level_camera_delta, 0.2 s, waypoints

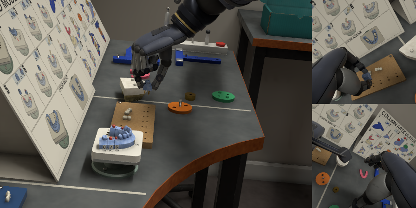R 128 231 1171, 0 100 0, -98 0 17, 96, tips 15 -12 123, 21 106 124, 4 106 125, -13 107 122, -28 104 102. L 15 379 1014, -2 100 0, 100 2 7, 6, tips 15 -31 125, 16 -60 126, 6 -45 64, -10 -42 57, -22 -41 52. Camera 472, 3 39 92, 100 -9 0

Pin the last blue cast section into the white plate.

R500499500500500500500 L488487475500475499494t501491497i501508498m500500500r500501501l501501501
